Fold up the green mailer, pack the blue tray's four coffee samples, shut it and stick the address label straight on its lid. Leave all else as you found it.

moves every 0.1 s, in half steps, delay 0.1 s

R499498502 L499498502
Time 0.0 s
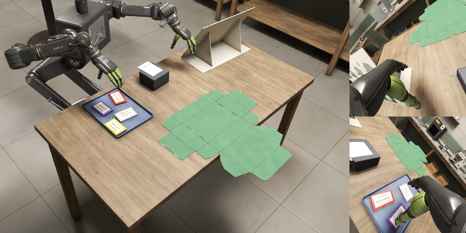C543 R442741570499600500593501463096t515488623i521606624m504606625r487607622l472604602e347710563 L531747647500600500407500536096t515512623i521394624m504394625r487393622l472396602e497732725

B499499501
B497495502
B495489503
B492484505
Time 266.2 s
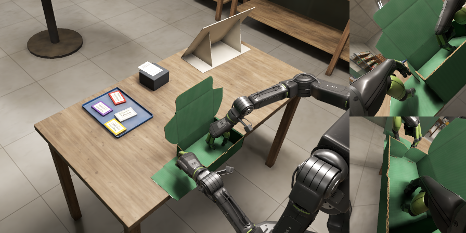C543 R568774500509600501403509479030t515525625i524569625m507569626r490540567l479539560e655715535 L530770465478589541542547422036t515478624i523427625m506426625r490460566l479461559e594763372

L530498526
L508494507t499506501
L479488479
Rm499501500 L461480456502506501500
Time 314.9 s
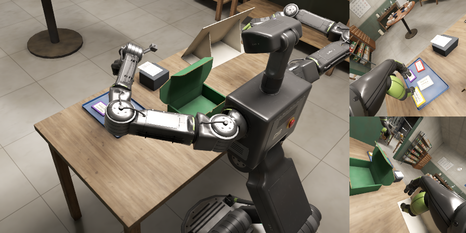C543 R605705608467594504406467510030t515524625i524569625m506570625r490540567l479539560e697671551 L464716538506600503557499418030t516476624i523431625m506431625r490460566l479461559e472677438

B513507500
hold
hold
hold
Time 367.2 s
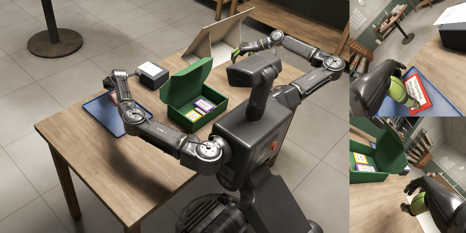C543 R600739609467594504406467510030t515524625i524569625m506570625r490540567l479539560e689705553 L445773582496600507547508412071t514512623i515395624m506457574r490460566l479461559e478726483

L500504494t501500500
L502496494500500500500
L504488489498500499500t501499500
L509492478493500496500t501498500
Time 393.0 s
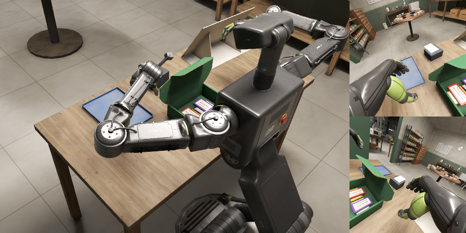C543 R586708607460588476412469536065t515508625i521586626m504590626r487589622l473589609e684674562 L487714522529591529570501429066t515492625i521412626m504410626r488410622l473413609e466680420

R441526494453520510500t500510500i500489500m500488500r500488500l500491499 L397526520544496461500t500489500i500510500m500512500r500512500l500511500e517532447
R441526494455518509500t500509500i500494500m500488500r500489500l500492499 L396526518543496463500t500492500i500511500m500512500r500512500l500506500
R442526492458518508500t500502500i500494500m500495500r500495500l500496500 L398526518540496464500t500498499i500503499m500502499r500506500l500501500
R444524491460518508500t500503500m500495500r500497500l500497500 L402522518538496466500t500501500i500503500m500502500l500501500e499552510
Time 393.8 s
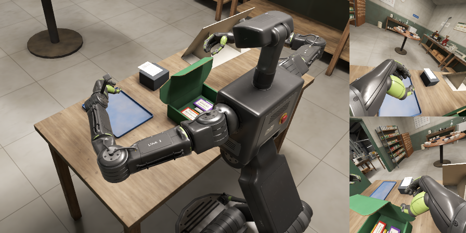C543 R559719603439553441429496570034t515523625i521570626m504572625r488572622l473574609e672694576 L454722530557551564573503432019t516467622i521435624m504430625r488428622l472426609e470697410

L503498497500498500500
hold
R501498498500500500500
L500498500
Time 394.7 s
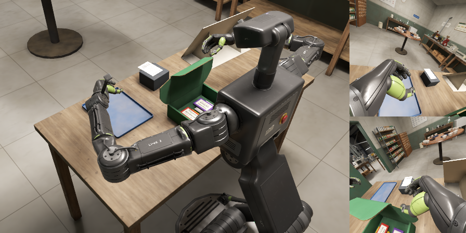C543 R559719603438551441430498571034t515522624i521571625m504572626r488572622l473574609e671695576 L455722530557551565574503433033t515477624i521429625m504429626r488428622l472426609e470697410

hold
hold
B499499500
B494492500
B485480500
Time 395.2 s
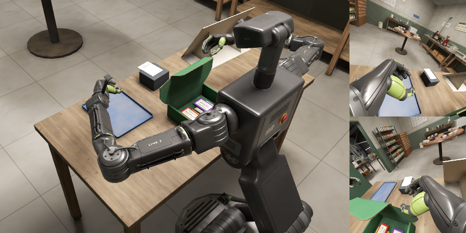C543 R559719603438551441430498571034t515522624i521571625m504572626r488572622l473574609e671695576 L455722530557551565574503433033t515477624i521429625m504429626r488428622l472426609e470697410

B476469499
B469460499
B465455499
B464454499
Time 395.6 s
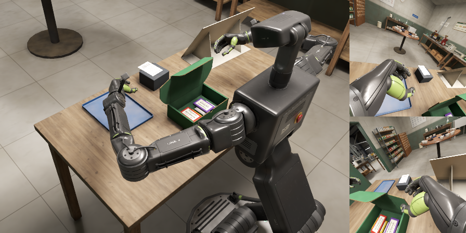C543 R577719605438551441430498571034t515522624i521571625m504572626r488572622l473574609e687695577 L473722532557551565574503433033t515477624i521429625m504429626r488428622l472426609e485696411

B467458499
B472465500
B480474500
B489486500
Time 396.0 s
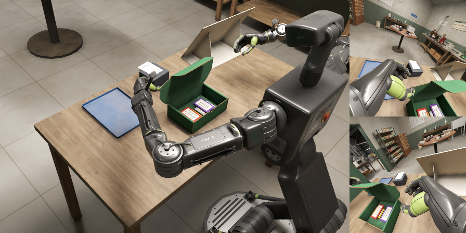C543 R601719607438551441430498572034t515522624i521571625m504572626r488572622l473574609e710696580 L496722535557551564574503433033t515477624i521429625m504429626r488428622l472426609e508697414

hold
hold
hold
hold
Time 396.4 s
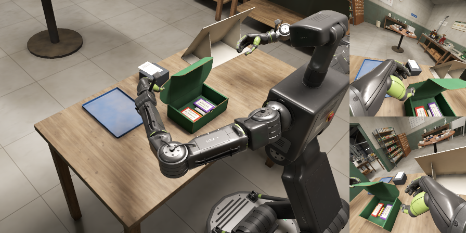C543 R602719607438551441430498572034t515522624i521571625m504572626r488572622l473574609e714696580 L498722535557551565574503433033t515477624i521429625m504429626r488428622l472426609e512697414

hold
hold
hold
hold
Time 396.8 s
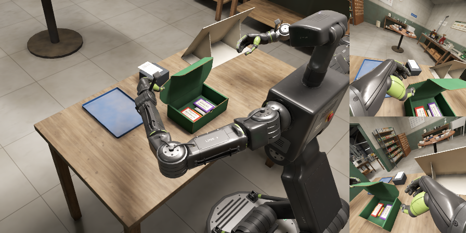C543 R602719607438551441430498572034t515522624i521571625m504572626r488572622l473574609e714695580 L498722535557551565574503433033t515477624i521429625m504429626r488428622l472426609e512697414

hold
R458498495 L499500496
R417498491500498500500 L500502494
R397498489 L499502496499500497500
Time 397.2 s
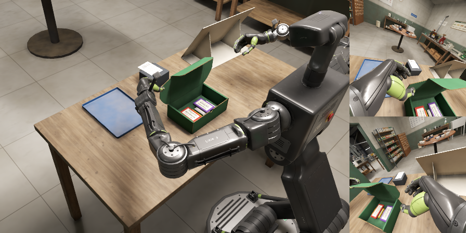C543 R596719607438551441430498571034t515522624i521571625m504572626r488572622l473574609e712698582 L498722535557551565574503433033t515477624i521429625m504429626r488428622l472426609e512697415

R399498489 L499500497
R401498490500500500500 L501498496500500500500
R409498490
R444498491
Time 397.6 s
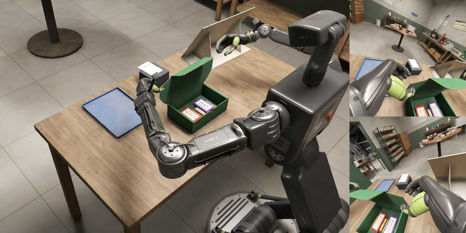C543 R574720605439551440429499571034t515522624i521571625m504572626r488572622l473574609e693708589 L497723534557551564574502433033t515477624i521429625m504429626r488428622l472426609e512697414

hold
hold
hold
hold
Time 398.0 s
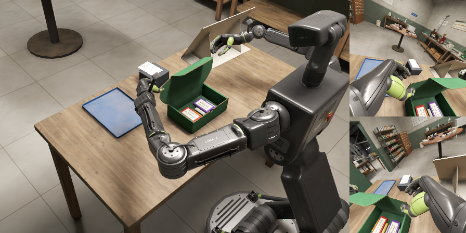C543 R570720605438551440429498571034t515522624i521571625m504572626r488572622l473574609e687710591 L498723534557551564574502433033t515477624i521429625m504429626r488428622l472426609e513697414

hold
R489508488t500505500i500495500m500494500r500495500l500495500 L511508512t500495500i500505500m500506499r500505500l500505500
R480516477 L521516521
R477520472502502501500t500505500i500495500m500494500r500495500l500495500 L526520525t500495500i500505500m500506500r500505500l500505500
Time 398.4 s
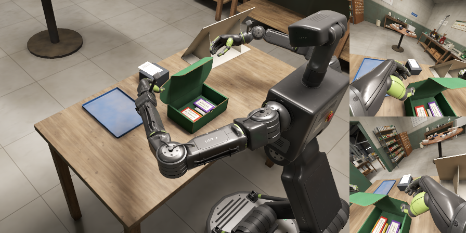C543 R568721603438551440429498571029t515525624i521568625m504569626r488569622l473571609e686710591 L499724536558551564574502432028t515475624i521431626m504432625r488431622l472429609e512697415

R477520472t500504500i500495500m500494500r500495500l500495500 L526520525t500496500i500505500m500505500r500505500l500505500
R475518471500502500500t500504500i500495500m500494500r500495500l500495500e484504503 L528518525t500496500i500505500m500505500r500505500l500505500
R479518474500502500500t500504500i500495500m500494500r500495500l500495500e484502503 L524518524t500496500i500506500m500505500r500506500l500505500
R488510484t500504500i500495500m500494500r500495500l500495500 L517510514t500496500i500506500m500505500r500506500l500505500
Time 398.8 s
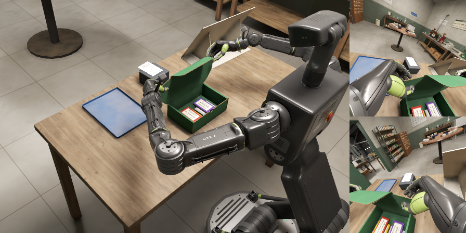C543 R563726598437551441431498572017t515530624i521562626m504561626r488563622l472565609e684712591 L504729542558551564574502432016t515470624i521438626m504438625r488437622l472435609e511699419

R496502492t500504500i500495500m500494500r500495500l500495500 Lt500496500i500506500m500505500r500506500l500505500
Rt500505500i500494500m500494500r500495500l500495500 L503498499t500496500i500506500m500505500r500506500l500505500
Rt500505500i500494500m500494500r500495500l500495500 Lt499496500i500506500m500505500r500506500l500505500
Rt500505500i500494500r500495500l500495500 Lt499496500i500506500m500505500r500505499l501505500
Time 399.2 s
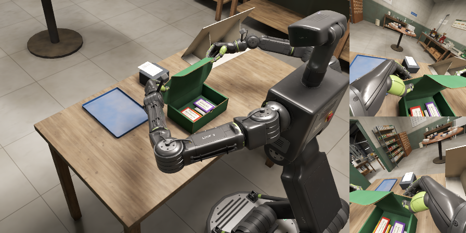C543 R561727596437552442431498572005t515535624i521556626m504554626r488557622l472559609e682712592 L505730543557551564574502432005t516465624i521445626m504444626r488445622l472441609e511699420

R503498499500502500500t500505500m500498499r500495500l500495500 Lt500496500m500504500l501505500
R505498497500508500500t501514495i500493497m500496497r500493500l500493500 L505500497499494502500t500499500m500501500r500501500l500504500
R506498494500514500500t503527487i499486493m500492495 L508500494500486500500t502486495i499509497m501503498r500502499l500506500
R507498490500516500500t505537478i498481489m500488493r501493497l501496500 L509500492500484500500t503472487i498516493m501507496r500503498
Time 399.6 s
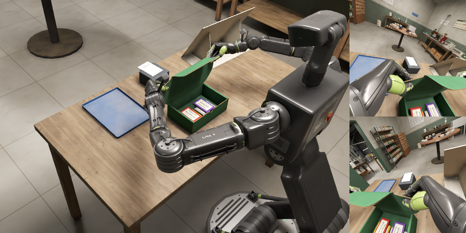C543 R562727596435552444434498575000t515538625i521551626m504552625r487551623l472552609e683712592 L506730543555551566576502435000t515463625i522448626m504447626r488447622l472447609e510698420

R507498490499518502500t505536479i498482490m501489494r502492496 L511500493498484499500t505463480i497522489m501511494r501505497
R507498492499518502500t505536480i497481490m502489494l501498499 L511500493498484499500t505465481
R507498490498516499500m503489495r501494497l501498499 L510500495501482498500t505465481i497523489m500512494
R507498485498520499500i498480490 L513500493501478498500t504465481i497523488r500504498
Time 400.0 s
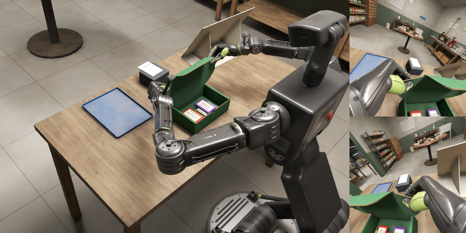C543 R563727595428551453444497583000t516539624i521551625m502550625r488549622l472549609e686713591 L507730542547551572583502444000t516460624i522449626m505448625r488448621l472451609e511697418

R508498480497532501500l500499500e496550480 L518502491501468498500m501511494
R510500474496542501500 L523502488501460498500e515560498
R508502467496550501500 L529504488501452496500
R506502462495554503500 L533506489502448494500
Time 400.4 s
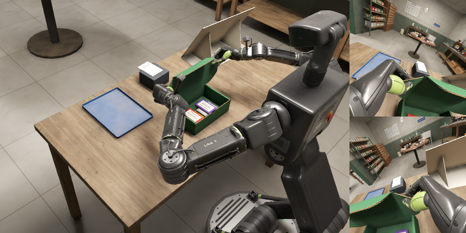C543 R565727592419551472467498594000t516539624i521551625m504550625r487550622l472549609e686721587 L510730540528550582594501467000t515460624i521449626m502448625r487447621l472451609e514706416

R505504458492558504500 L538508493502444492500
R502504453492558506500 L541510496505444491500
R500508448491558510500e397572449 L545514497507444490500l501501499e520582596
R496512444490556512500e393564441 L548518500509446490500e531582608
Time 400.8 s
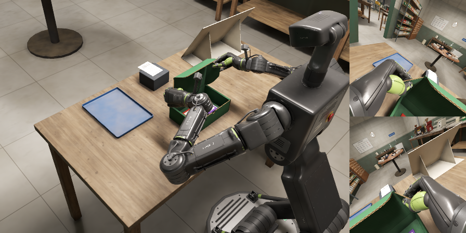C543 R567728586412547508509501600000t516539624i521551625m504550625r487549621l472548609e673737579 L516730538494547588600498507000t515460624i521449626m503448625r487447621l472451609e516721426

R492514445489554513500e392556430 L549520505514446490500e557596612
R488516446491552516500e398558409 L548524509516448490500e586608607
R487514456492536512500e428544421 L533522508511464491500r501502499e577580575
R488510473494512505500e467522458 L517518507502486494500
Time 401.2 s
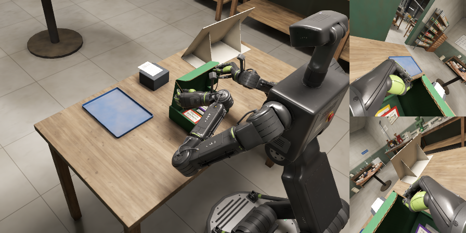C543 R567729579418538542549510587000t516539624i521552625m505552626r487550622l472548609e652750564 L524732538462538585589490544000t515461624i521449626m503448625r487449620l473452608e527740448

R486506485e492506487
L503512509497502497500
Rt503536481r502493497l501499500
hold
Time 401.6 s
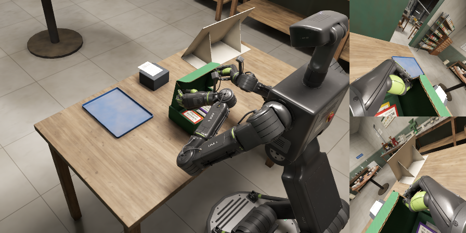C543 R567729578419538545552511585000t516539624i521552625m505552626r487550622l472548609e648752559 L525732537458537583587489549000t515461624i521449626m503448625r488448621l473452608e532744452

L504512508
R498514479501494503500e512514481 L513522500502508501500e512514481
R513526464506498506500e532530460 L525534487506510506500e529530455
R522536457508498509500e546536447 L531546480508510509500e539536441
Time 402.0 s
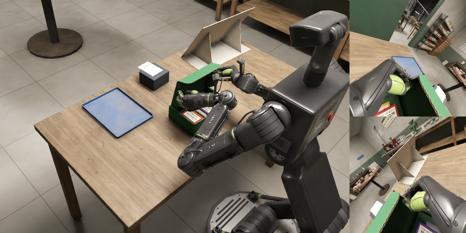C543 R569731576419535546552510585000t515539624i521552625m505552626r487550623l473547609e649753558 L526733536458534584587489547000t515461624i521449626m503448625r488448621l473452608e533745451

R521542459510498509500e555534444 L529552482510508509500e544534440
R518548464510496509500e562530444 L528556486510506509500e546532441
R515552467512496510500e564524449 L524558489510504509500e546528445
R511558470512496510500i498480490m500487492r501492496e560514462 L521560492508504509500e547524450
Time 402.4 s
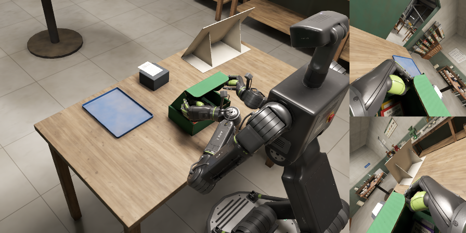C543 R575737569417523551553506584000t515539624i521552625m505552626r487550622l473547609e660760547 L532740530458521588589493545000t516461624i521448626m503448625r488449620l473452608e541752438

R510560476512494510500 L519560493507504511500e546520454
R503546482506494506500 L515544498506504508500e533512468
L509524505
hold
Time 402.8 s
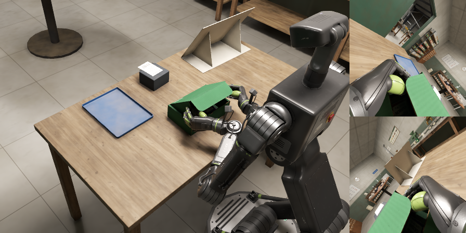C543 R578745565415511552553503585000t514538624i521551625m501552626r487549622l473547609e671762542 L535749527456511589590497544000t515460624i521448626m503448625r488449620l474452608e550756428

L503510509t505464480l498499501
Rt505533484i499483492m504487493
R492510491t502516494i500492497m502494497r501497499
R492510485495498496500t500499500i500501500m500501500r500501500 Ll497501500
R493508481497500497500t500498500i500502500m500503500r500503500l500503500
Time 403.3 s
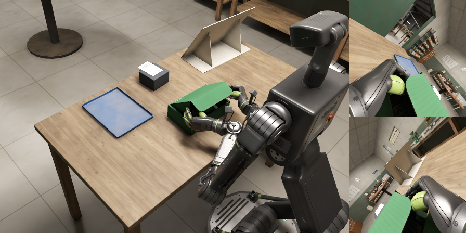C543 R578746565415511552553503585000t514538624i520552625m501552626r487549622l473547609e671762542 L535749527456511589590497544000t515460624i521448626m503448625r488449620l475451609e551756428

R496506480497500497500t499496500i499503500m499505500r500504499l499505500
R498506485t499487500i500510499m500512500r500518501l499515501
R499504491t500479500i500519498m501523498r499526500l498526501 Li497524488l495499500
R511500491t501484500i500519497m502522498r499522501
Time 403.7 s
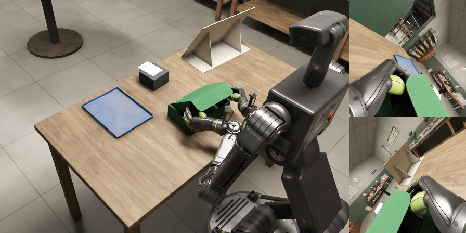C543 R577746562416512553554504584013t514533624i521562627m500559626r487556622l472554609e670763539 L534749527457511589590497544000t516460624i521448626m503448625r488449620l475453609e551756428

R532498485i500517497m504519497r501511499l500511500e531502482
R549498490502496501500i500505500m503506500l501507499e560498483
R555500505505488504500i500497501m501498501l501505499e582484507
R552500541517474499500i500494502m500494502e610458549
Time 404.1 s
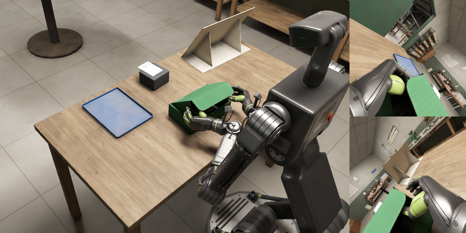C543 R583746559415512552553503585051t515517624i521583624m504583624r487577622l472575610e677763536 L535749528457511590590497543000t515461624i522449626m503448625r488449620l474452608e551756428

R546498581531460489500e634426580
R533488603530452478500e624392612
R516476602523448467500m500499500
R500468599516448461500
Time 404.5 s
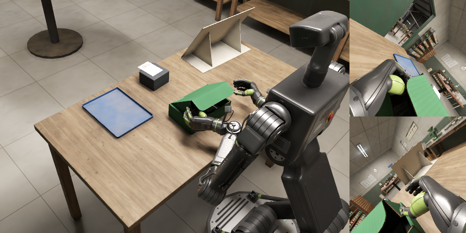C543 R592746570406510534532487594046t515517624i521577626m504578625r487577622l472579609e702748552 L535749528457511590590497543000t515461624i522449626m503448625r488449620l474452608e551756428

R490466598514450456500
R482468583514456456500
R475470566516460455500
R468474549520466456500
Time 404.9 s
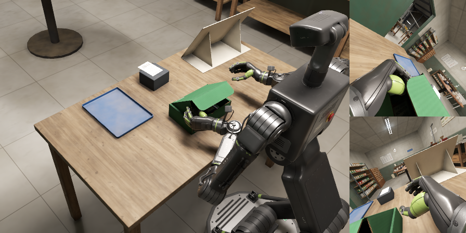C543 R590739590408539497484472595046t515517624i521577626m504577625r487577622l472579609e712717575 L535749528457511590590497543000t515461624i522449626m503448625r488449620l473452608e551756428

R460478534525470460500
R452482519529472461500
R437484506532470460500
R425486493534464458500
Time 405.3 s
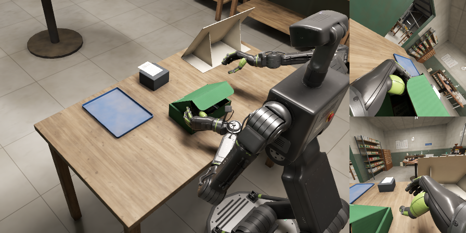C543 R583736597427567486454466582046t515517624i521577626m504577625r487577622l472579609e705706584 L535749528457511590590497543000t515461624i522449626m503448625r488449620l473452609e551756428

R420488481533458460500
R422488474533452462500
R439488473532450464500
R455488475532450466500 Lr500501500
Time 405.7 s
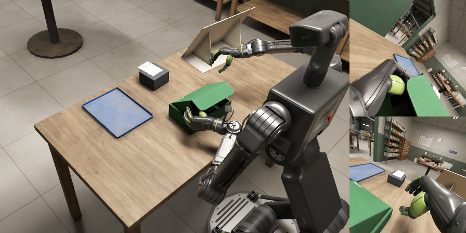C543 R568735594454588487422467554046t515517624i521577626m504577625r487577622l472579609e685700594 L535749528457511590590497543000t515461624i522449626m503448625r488449620l473452608e551756428

R472490476530450465500
R481492475529450467500
R479496466525444474500
R475504454518440483500
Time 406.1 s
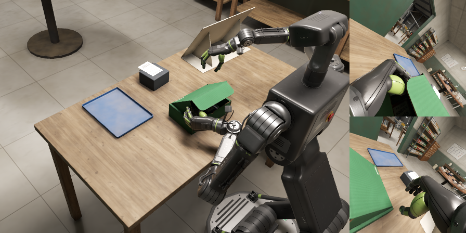C543 R562734589482598496403482514046t515517624i521577626m504577625r487577622l472579609e669690598 L535749528457511590590497543000t515461624i522449626m503448625r488448621l473452608e551756428

R471510445511436487500
R471514439506436489500
R480526429504438489500
R496536425502446488500
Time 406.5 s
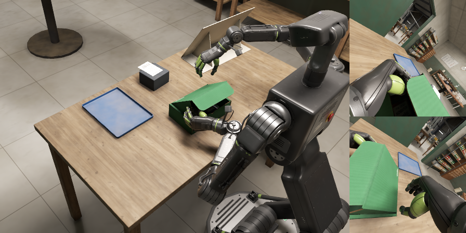C543 R557736578494600500406494467046t515517624i521577626m504577625r487577622l472579609e655690597 L535749528457511590590497543000t515461624i522449626m503448625r488448621l473452608e551756428

R503524451500466492500
R502508482
hold
hold
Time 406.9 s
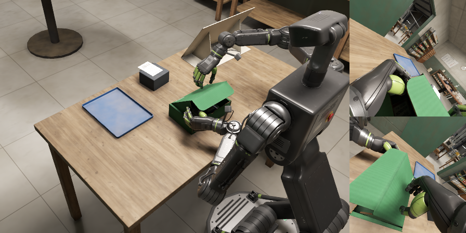C543 R556741568500600500418500443046t515517624i521577626m504577625r487577622l472579609e648693595 L535749528457511590590497543000t515461624i522449626m503448625r488448621l474452608e551756428

Lt504470485i497518491m502509495l498500500
Lt501488496i499507498m501504499r500501500l499500500
Lt500501500i500499500m500499500r500499500l500499500
Lt500503500i500497500m499497500r500497500l499497500
Lt500504500i500493501m499495500r500495500l500497500
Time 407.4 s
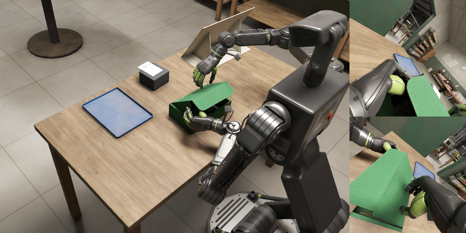C543 R556741568500600500417500444046t515517624i521577626m504577625r487577622l472579609e648694595 L535749528457511590590497543001t516463625i522449626m503447626r488448621l474451608e551756428

R503498499 Lt499514500i500482499m500484500r500485501l497477501
Lt499522500i501470497m500478501r499480501l498469500
Lt500516500i499478498m501483500r500485500l500467498
Lt500507499i499489499m501491499r500489500l501486499
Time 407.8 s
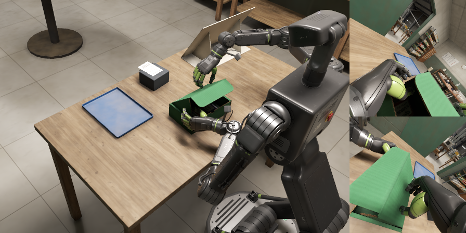C543 R556741568500600500417500444046t515517624i521577626m504577625r487577622l472579609e648693595 L535750528458513590590496543029t515476625i522433626m502432626r488433622l472431609e551756428

Lt500501500i499500501r500495500l500499500
Ll499505501
Ri501499500 Lm501500500l499504501
hold
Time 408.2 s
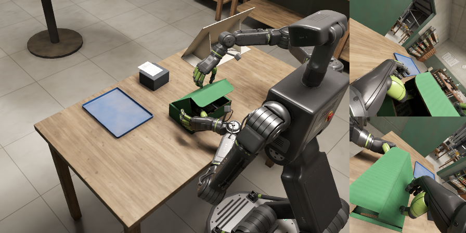C543 R556741568500600500417500444046t515517624i520577626m504577625r487577622l472579609e648693596 L535750529458513590590496543046t515484625i521422626m503423625r487423622l473420609e551756428

L504498495500504500500
Ri501499499 L507498490500510500500
hold
L504496493
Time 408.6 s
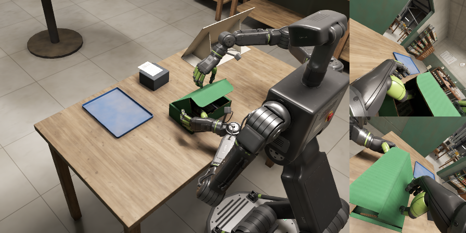C543 R556741568500600500417500444046t515517624i521577625m504577625r487577622l472579609e648693596 L536750527462513592592497539046t515484625i521423626m504423625r487423622l472421609e550755426

L508494480
L510494461500502500500
Ri500500501 L503494451503506503500
L488496450505510504500
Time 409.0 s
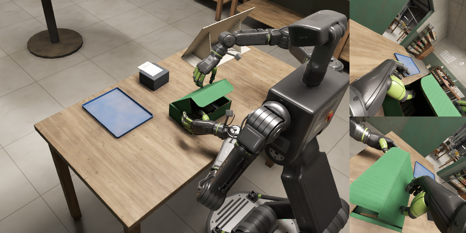C543 R556741568500600499417500444046t515517624i522577625m504577625r487577622l472579609e648693595 L537749522463513592593496538046t515484625i521423626m504423625r487423622l472421609e549754421

L451496462498522506500e474442414
L415490477490532505500e479426401
L398480491482542497500e455402417
L400470506474546488500e414368448
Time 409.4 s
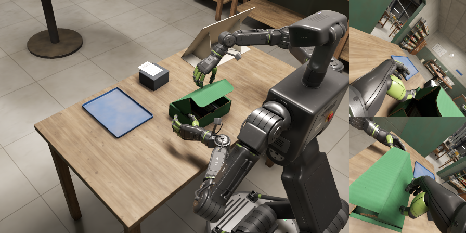C543 R556741568500600499417500444045t515517624i521576625m504577625r487577622l472579609e648694596 L525749515480516597598499520046t515484625i521423626m504423625r487423622l472421609e544742403

Ri500501500 L411458516476550484500e410356472
L423450520480552483500e428358484
Ri500502500 L455436517495548496500e459402491
Re498492499 L502418513515544519500e500474487
